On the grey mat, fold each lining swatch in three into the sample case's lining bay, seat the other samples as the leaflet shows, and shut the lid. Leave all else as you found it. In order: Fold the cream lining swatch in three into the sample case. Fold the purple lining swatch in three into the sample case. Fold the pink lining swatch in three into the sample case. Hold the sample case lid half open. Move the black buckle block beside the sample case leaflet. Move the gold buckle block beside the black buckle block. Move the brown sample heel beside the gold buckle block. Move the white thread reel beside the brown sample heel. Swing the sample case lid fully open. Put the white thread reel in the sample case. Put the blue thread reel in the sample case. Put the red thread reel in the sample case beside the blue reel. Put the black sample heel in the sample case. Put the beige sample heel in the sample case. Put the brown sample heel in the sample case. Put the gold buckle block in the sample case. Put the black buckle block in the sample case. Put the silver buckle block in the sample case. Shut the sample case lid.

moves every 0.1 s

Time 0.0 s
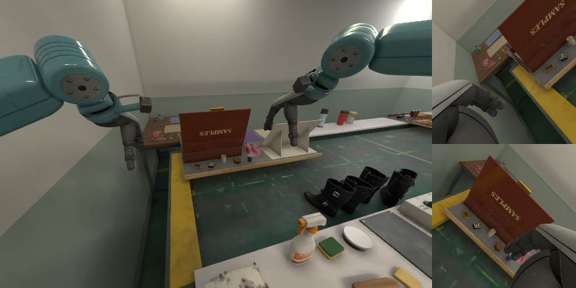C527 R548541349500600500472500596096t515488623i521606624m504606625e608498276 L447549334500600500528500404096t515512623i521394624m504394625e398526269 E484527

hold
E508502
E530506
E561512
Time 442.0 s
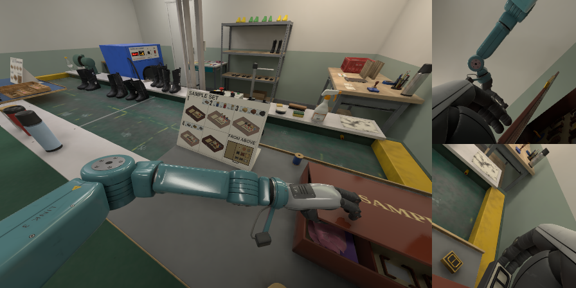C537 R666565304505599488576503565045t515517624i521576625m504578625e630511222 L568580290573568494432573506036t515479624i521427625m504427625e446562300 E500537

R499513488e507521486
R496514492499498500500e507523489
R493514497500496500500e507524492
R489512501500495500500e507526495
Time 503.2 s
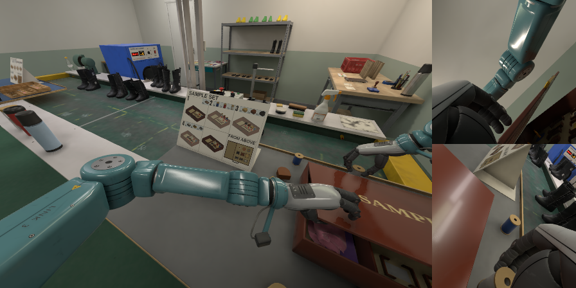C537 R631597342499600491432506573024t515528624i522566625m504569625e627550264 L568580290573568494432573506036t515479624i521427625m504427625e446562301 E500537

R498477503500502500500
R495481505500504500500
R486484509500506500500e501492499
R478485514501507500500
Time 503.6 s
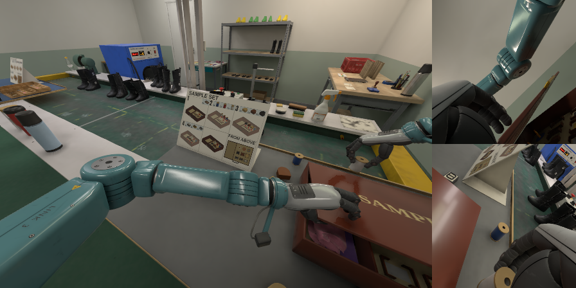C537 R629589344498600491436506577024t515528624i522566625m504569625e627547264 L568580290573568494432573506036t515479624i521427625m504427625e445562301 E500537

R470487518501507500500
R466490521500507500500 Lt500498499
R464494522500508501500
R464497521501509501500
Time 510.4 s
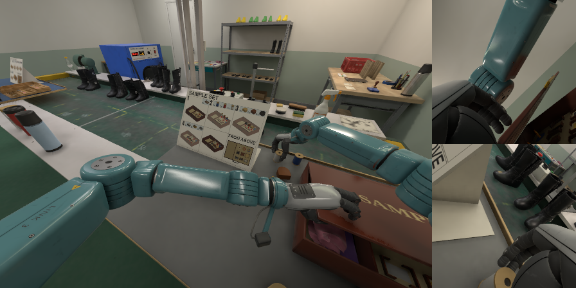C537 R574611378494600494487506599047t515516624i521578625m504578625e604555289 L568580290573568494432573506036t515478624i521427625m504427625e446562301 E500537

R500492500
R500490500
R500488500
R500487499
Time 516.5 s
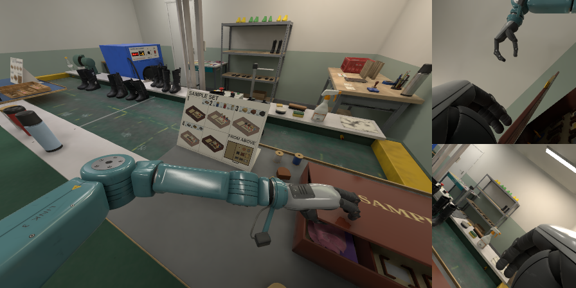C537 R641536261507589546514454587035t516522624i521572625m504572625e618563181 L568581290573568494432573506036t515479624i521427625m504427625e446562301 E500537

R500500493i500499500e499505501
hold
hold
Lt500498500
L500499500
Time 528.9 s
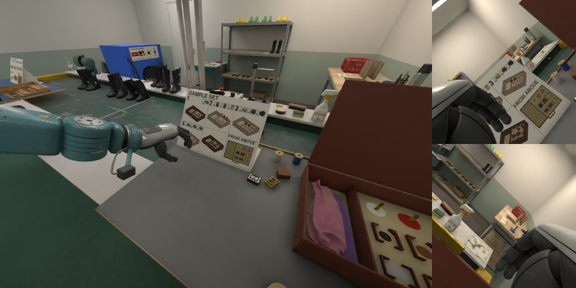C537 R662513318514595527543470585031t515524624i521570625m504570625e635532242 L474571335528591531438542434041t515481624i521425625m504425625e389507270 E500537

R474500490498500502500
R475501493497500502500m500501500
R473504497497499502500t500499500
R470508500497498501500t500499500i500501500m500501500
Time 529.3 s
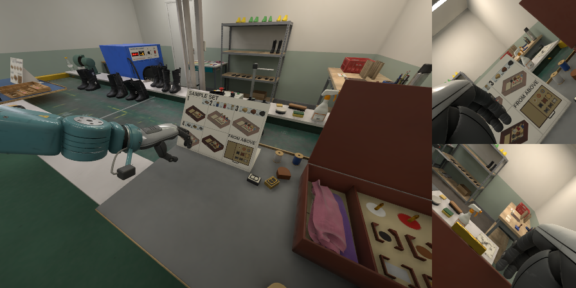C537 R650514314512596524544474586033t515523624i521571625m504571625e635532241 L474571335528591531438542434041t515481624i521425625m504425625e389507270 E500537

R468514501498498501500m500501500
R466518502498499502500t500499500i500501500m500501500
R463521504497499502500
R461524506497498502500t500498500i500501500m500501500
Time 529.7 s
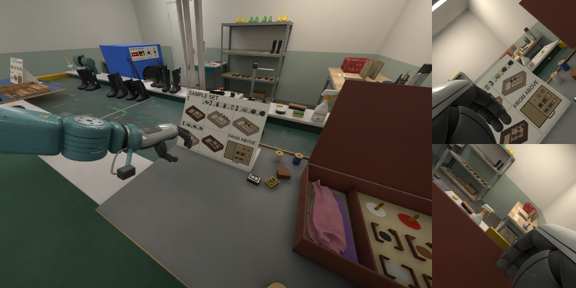C537 R635521315510597520543477588034t515522624i521572625m504572625e636534239 L474571335528591531438542434041t515481624i521425625m504425625e389507270 E500537

R460527507498498501500
R460529508498498501500i500501500m500501500e499501500
R460529509497498502500i500501500m500501500e498499505
R460529511497499502500t500499500i500501500m500501500e498499510
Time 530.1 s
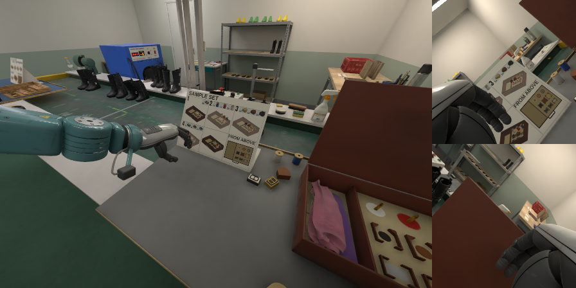C537 R618533318508598517541481589037t515521624i521573625m504573626e636535240 L474571335528591531438542434041t515481624i521425625m504425625e389508270 E500537

R462529512497499502500i500501500m500501500
R465527513498498502500t500498500i500502500m500502500
R468525514498498501500i500501500m500501500
R469524515498498501500i500501500m500501500
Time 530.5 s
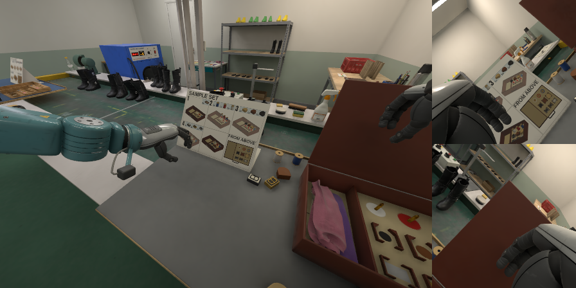C537 R602545324506599514539485591040t515519624i521574625m504575626e634535247 L474571335528591531438542434041t515481624i521425625m504425625e389508270 E500537

R470523517498498501500i500501500
R471523519499498501500t501498500m500502500
R472522521499498501500i500501500
R472522522499498501500i500502500
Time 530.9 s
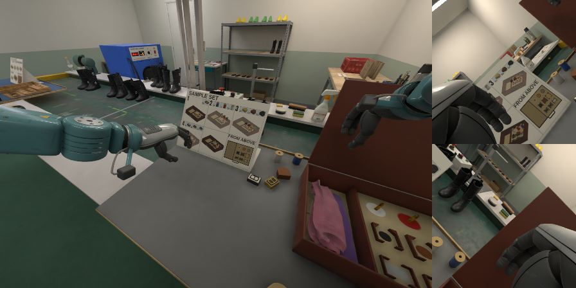C537 R590555332505599511537488592043t515518624i521575625m504576626e630536258 L474571335528591531438542434041t515481624i521425625m504425625e389508270 E500537

R472522523499498501500t500499500i500501500e487499526
R474522524499498500500t500499500i500502500m500501499e486502526
R476521524499498500500i500501500e486505525
R478522523499498501500t500498500i500501500m500502500e485506523
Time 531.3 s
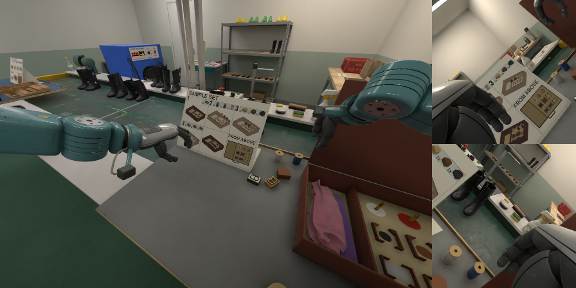C537 R578564342504599509534490593045t515517624i521577625m504577625e624536270 L474571335528591531438542434041t515481624i521425625m504425625e389507270 E500537

R480520523499498501500i500501500
R483519521
R486518520500498500500i500501500
R489518518499498500500t500499500i500501500m500501500
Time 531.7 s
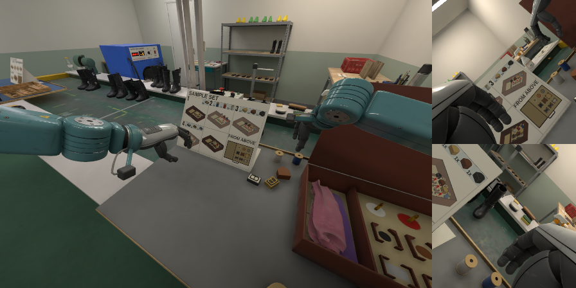C537 R570573351503600508532492594048t515515624i521578625m504578625e618540278 L474571335528591531438542434041t515481624i521425625m504425625e389508270 E500537

R492516516499498501500i500501500
R496515514500498501500
R499514513500498500500
R500514512
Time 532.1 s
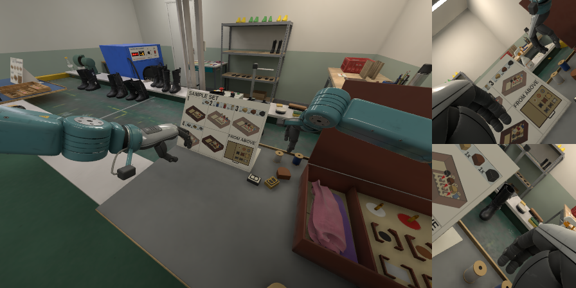C537 R568580358502600507529493595049t515515624i521579625m504579625e614543282 L474571335528591531438542434041t515481624i521425625m504425625e389508270 E500537

R501513512500499500500
R502512512500499501500
R502511512
R502511512500499500500
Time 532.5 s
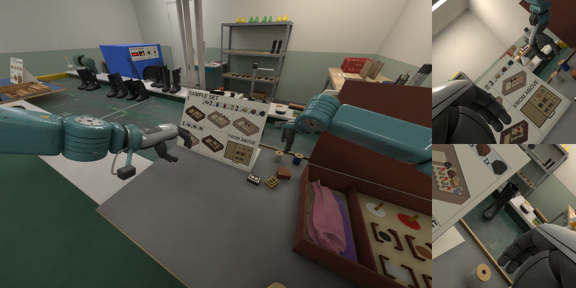C537 R569585363501600506528494596049t515515624i521579625m504579625e613545283 L474571335528591531438542434041t515481624i521425625m504425625e389508270 E500537

R503511511500498500500
R503510511
R503508511500499500500
R503508511
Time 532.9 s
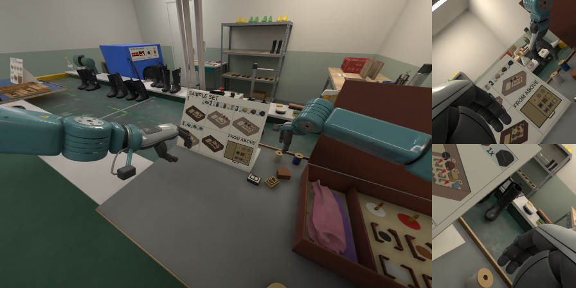C537 R570590368501600506526494596049t515515624i521579625m504579625e611547285 L474571335528591531438542434041t515481624i521425625m504425625e389508270 E500537

R504508511500499500500e496500504
R505508511
R504507510500499500500
R503506510500499500500
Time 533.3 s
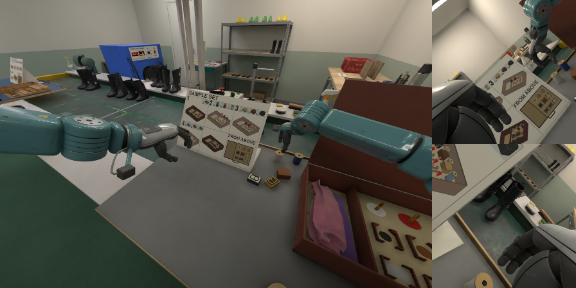C537 R572593372501600505524495597049t515515624i521579625m504579625e609547286 L474571335528591531438542434041t515481624i521425625m504425625e389507270 E500537

R504505509500499500500
R504505509
R504505508500499500500
R503504507
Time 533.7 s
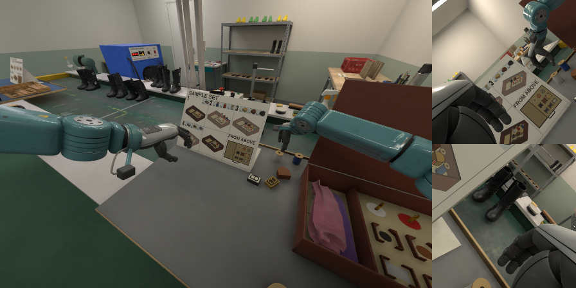C537 R573595376501600505523495597049t515515624i521579625m504579625e607548288 L474571335528591531438542434041t515481624i521425625m504425625e389507270 E500537

R502502504
hold
hold
hold
R500502501
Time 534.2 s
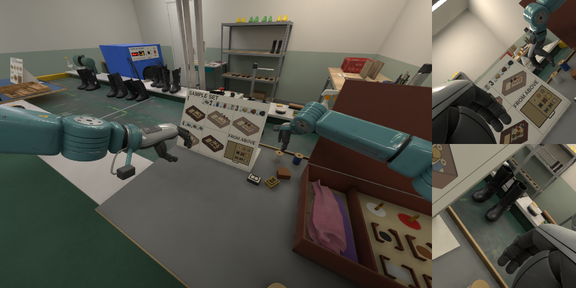C537 R574596377501600505523495597049t515515624i521579625m504579625e607549288 L474571335528591531438542434041t515481624i521425625m504425625e389507270 E500537

R500505501
R500506501
R500506501
R500506502
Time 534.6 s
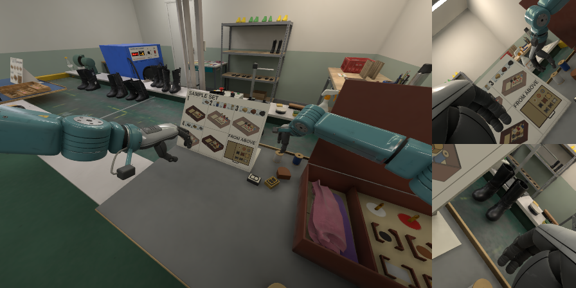C537 R574598378501600505523495597049t515515624i521579625m504579625e606550288 L474571335528591531438542434041t515481624i521425625m504425625e389507270 E500537

R500506501
R500506501
R500505500
R500505500
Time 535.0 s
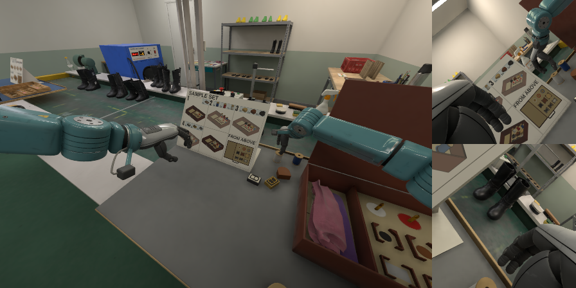C537 R574601378501600505523495597049t515515624i521579625m504579625e606551289 L474571335528591531438542434041t515481624i521425625m504425625e389507270 E500537

R500506500
R500506501
R500506501
R500506500
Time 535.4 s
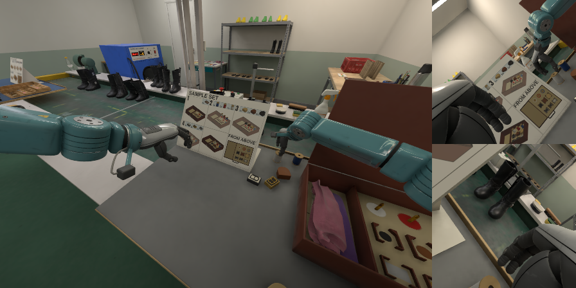C537 R574603378501600505523495597049t515515624i521579625m504579625e605552289 L474571335528591531438542434041t515481624i521425625m504425625e389507270 E500537

R500506500
R500505500
R500505500
R500506500
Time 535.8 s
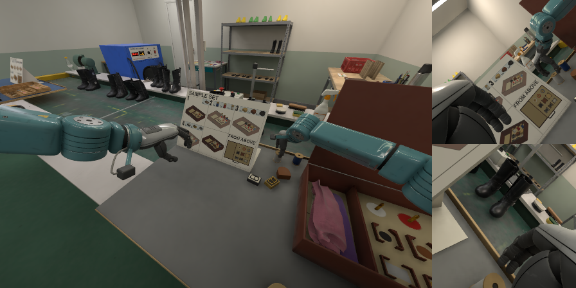C537 R574606378501600505523495597049t515515624i521579625m504579625e605553289 L474571335528591531438542434041t515481624i521425625m504425625e389507270 E500537

R500506500
R500506500
R500506500
R500506500
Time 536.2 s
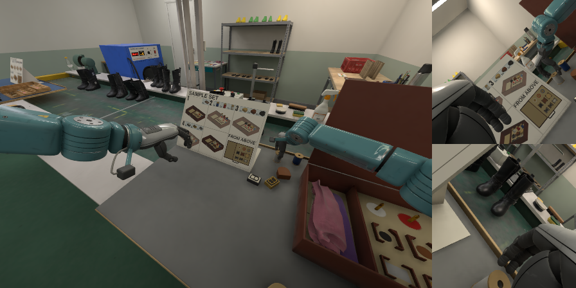C537 R574608378501600505523495597049t515515624i521579625m504579625e605554289 L474571335528591531438542434041t515481624i521425625m504425625e389507270 E500537

R500506500
R500505500
R501505500
R501506500e500499500
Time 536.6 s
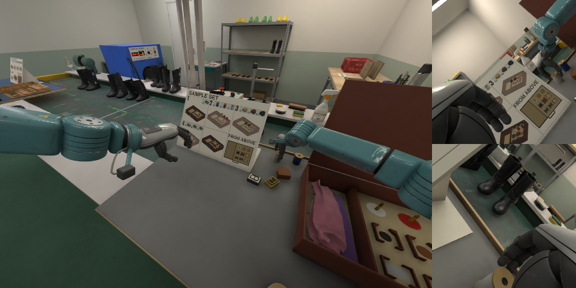C537 R574611378501600505523495597049t515515624i521579625m504579625e605555289 L474571335528591531438542434041t515481624i521425625m504425625e389507270 E500537

R500504500
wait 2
Rt500502500i500498500m500498500
Rt500504500m500499500
Rt500502500i500499500m500498500
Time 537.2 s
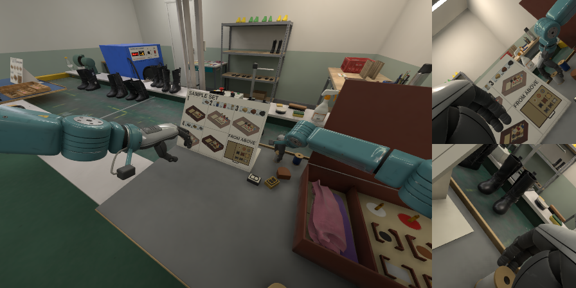C537 R574611378501600505523495597046t515516624i521578625m504578625e604555289 L474571335528591531438542434041t515481624i521425625m504425625e389507270 E500537

Rt500501500i500499500
Rt500506500i500495500m500497500
Rt500499500i499500500m500499500
Rt500506500i500497500m500498500
Rt500499500i500499500
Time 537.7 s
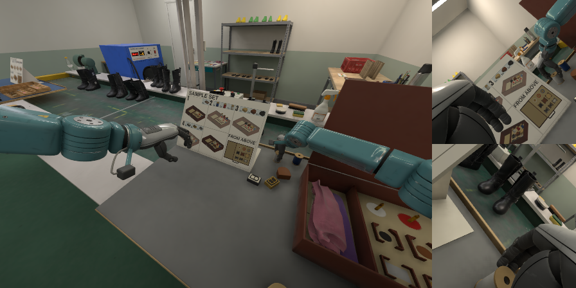C537 R574611378501600505523495597039t515521624i521575625m504575625e604555289 L474571335528591531438542434041t515481624i521425625m504425625e389507270 E500537

Rt500501500m500498500
Rt500501500m500499500
Rt500507499i500497500m500498500
Rt500501500i500499500m500499500
Rt500505499i500496499m500497499
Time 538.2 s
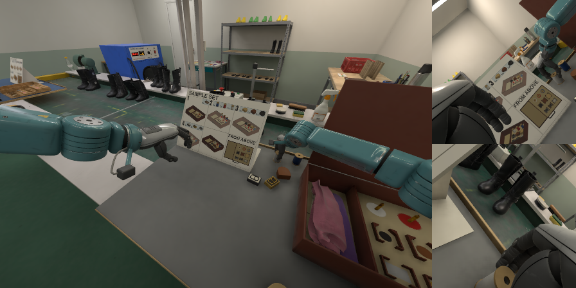C537 R574611378501600505523495597034t515524624i521572625m504573625e604555289 L474571335528591531438542434041t515481624i521425625m504425625e389507270 E500537

Rt500499500i500499500m500498500
Rt500501500m500499500
Rt500506499i500497500m500498500
Rt500499500i500500501m500499500
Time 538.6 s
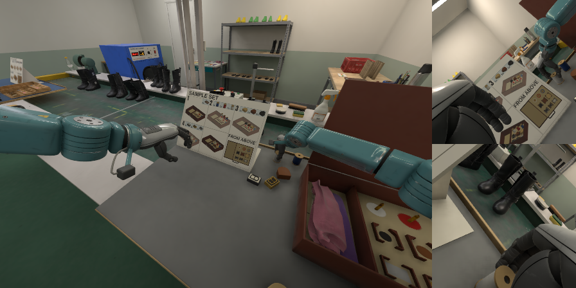C537 R574611378501600505523495597029t515526624i521570625m504571625e604555289 L474571335528591531438542434041t515481624i521425625m504425625e389507270 E500537

Rt500501500i500499500
Rt500506499i500496499m500498499
Rt501513497i500491498m500495499
Rt501513497
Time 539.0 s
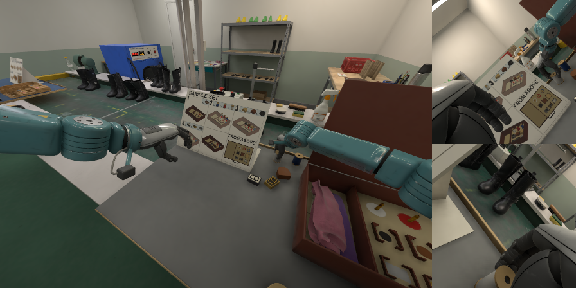C537 R574611378501600505523495597026t515528623i521568625m504570625e604555289 L474571335528591531438542434041t515481624i521425625m504425625e389507270 E500537

Rt501512497i499492498m500494499
Rt501513497i499492498
hold
Ri500492498
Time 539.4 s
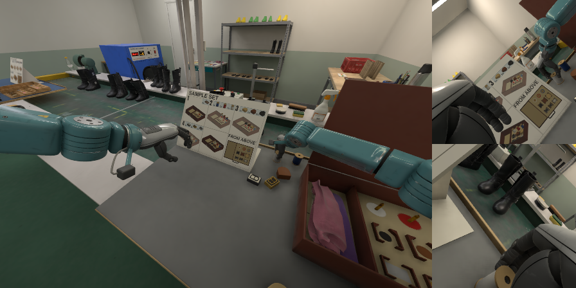C537 R574611378501600505523495597026t516528624i521568625m503570625e604555289 L474571335528591531438542434041t515481624i521425625m504425625e389507270 E500537

Rm501494498
hold
hold
hold
hold
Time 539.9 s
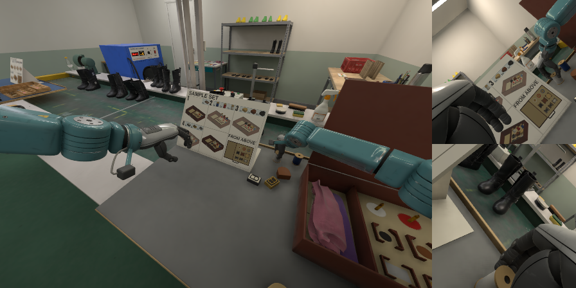C537 R574611378501600505523495597026t516528624i522568625m504569625e604555289 L474571335528591531438542434041t515481624i521425625m504425625e389507270 E500537

R500493500
R500486500
R500482500
R500482499
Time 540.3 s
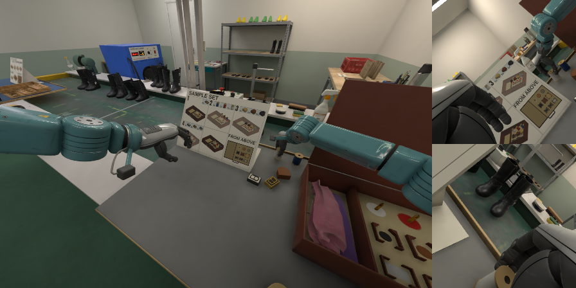C537 R574605378501600505523495597026t516528624i522568625m504569625e605553289 L474571335528591531438542434041t515481624i521425625m504425625e389507270 E500537

R500481499
R500480500
R499480500
R499480499
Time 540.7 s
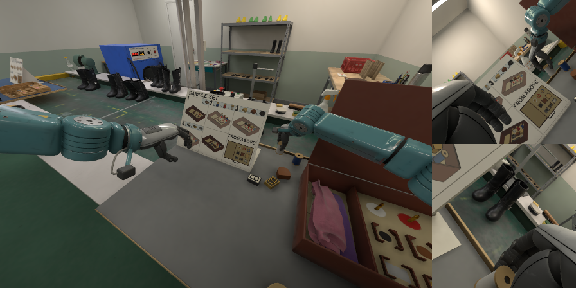C537 R574597378501600505523495597026t516528624i522568625m504569625e606550289 L474571335528591531438542434041t515481624i521425625m504425625e389507270 E500537

R499482497500501500500
R498483495500502500500
R496483490500503500500
R493484484500504500500e506490496
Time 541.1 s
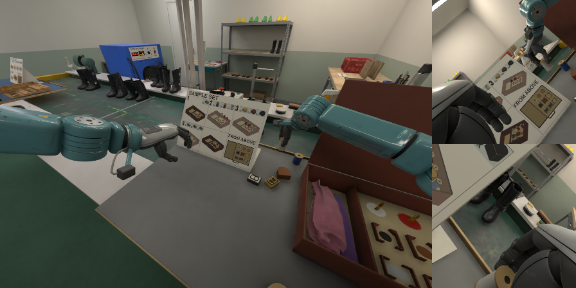C537 R573590374501600505526494596026t516528624i522568625m504569625e607547288 L474571335528591531438542434041t515481624i521425625m504425625e389507270 E500537

R491485478500504500500e508490494
R489486474499504500500
R490487472499504500500
R490489472499504500500
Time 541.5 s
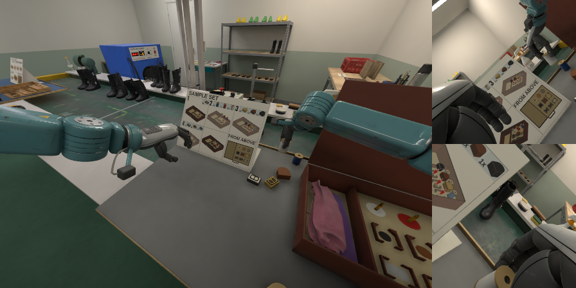C537 R568584363502600505532494595026t516528624i522568625m504569625e611544285 L474571335528591531438542434041t515481624i521425625m504425625e389508270 E500537

R494491471500507500500
R497492469500509500500
R503493465499510500500
R508494461499510500500e514494486
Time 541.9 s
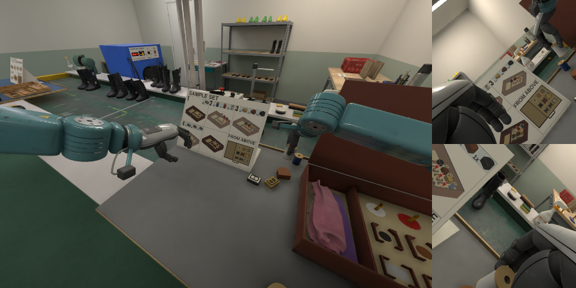C537 R568580349502600505544494590026t516528624i522568625m504569625e614543282 L474571335528591531438542434041t515481624i521425625m504425625e389508270 E500537

R515495461499511500500
R520496463499511500500
R525498470499511500500
R529500476499512500500
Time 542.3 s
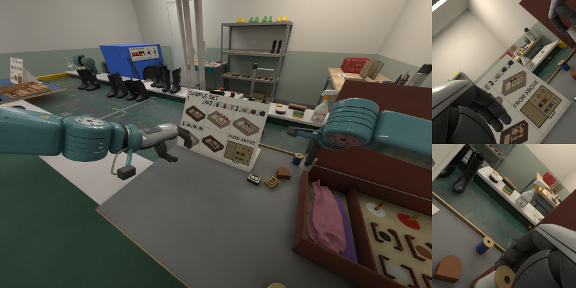C537 R577579335503600505558494581026t516528624i522568625m504569625e622542274 L474571335528591531438542434041t515481624i521425625m504425625e389508270 E500537

R535501478499513500500
R540501478499513500500
R544501478500514500500
R544502477500514500500
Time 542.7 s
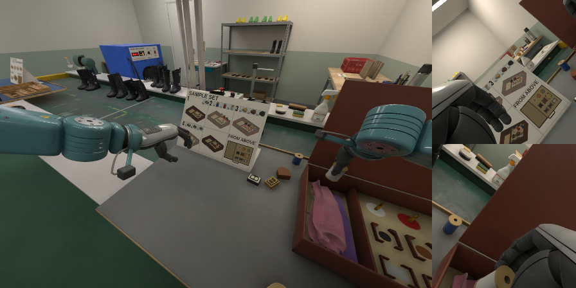C537 R595580325504600504574495568026t516528624i522568625m504569625e629542261 L474571335528591531438542434041t515481624i521425625m504425625e389508270 E500537

R542502478499513500500
R539502480499512500500
R535502482500511499500
R531503485500510499500
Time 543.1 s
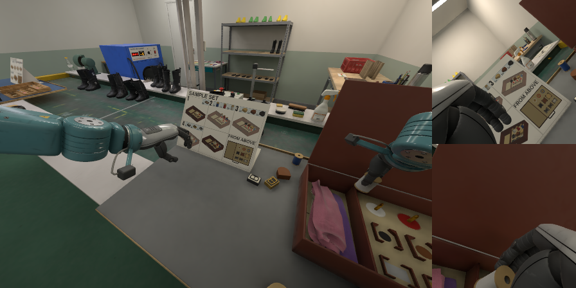C537 R611581316504600503584495554026t516528624i522568625m504569625e635542247 L474571335528591531438542434041t515481624i521425625m504425625e389508270 E500537

R527504489500508500500
R525505492500506500500
R524506494500506499500
R522507495500506500500
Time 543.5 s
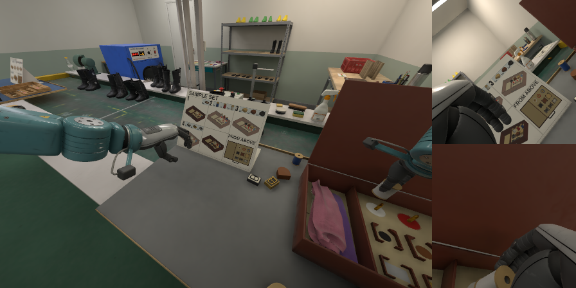C537 R622583313505600502589495545026t516528624i522568625m504569625e636542239 L474571335528591531438542434041t515481624i521425625m504425625e389508270 E500537

R519507497500505500500
R517507499500504500500
R515507499500504499500
R513506499500504500500
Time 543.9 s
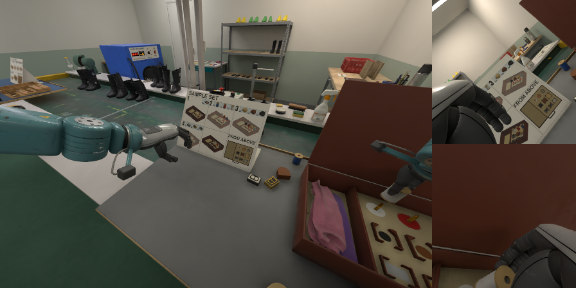C537 R629586312505600502592495539026t516528624i522568625m504569625e637542236 L474571335528591531438542434041t515481624i521425625m504425625e389508270 E500537

R508503500
hold
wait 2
R500502501
R501504501499500499500
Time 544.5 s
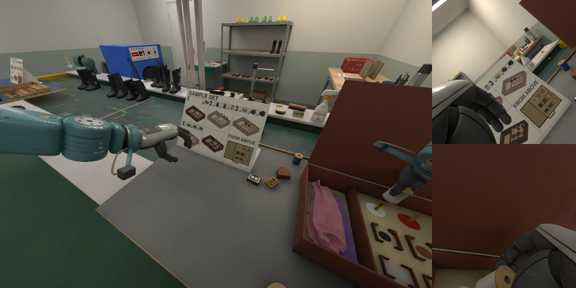C537 R630587312505600502592495538026t516528624i522568625m504569625e637542235 L474571335528591531438542434041t515481624i521425625m504425625e389508270 E500537

R501505502
R501506502499500500500
R501506501499500500500
R501506500t500513496
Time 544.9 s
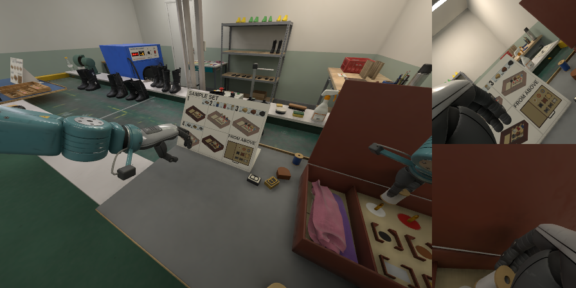C537 R631589313505600500592495538026t516528624i522568625m504569625e637542237 L474571335528591531438542434041t515481624i521425625m504425625e389508270 E500537

R500506500499500500500
R500505500
R500505500
R500506500
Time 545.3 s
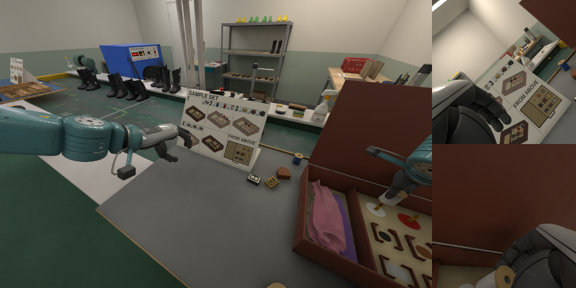C537 R631592313505600499592495538026t515528624i522568625m504570625e637543237 L474571335528591531438542434041t515481624i521425625m504425625e389508270 E500537

R500506500
R500506501
R500505501
R500505500
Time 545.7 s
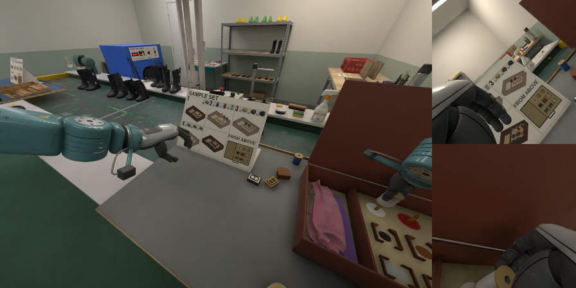C537 R631594313505600499592495538026t515528624i522568625m504570625e636543237 L474571335528591531438542434041t515481624i521425625m504425625e389508270 E500537

R500506500
R500506500
R500506500
R500506500
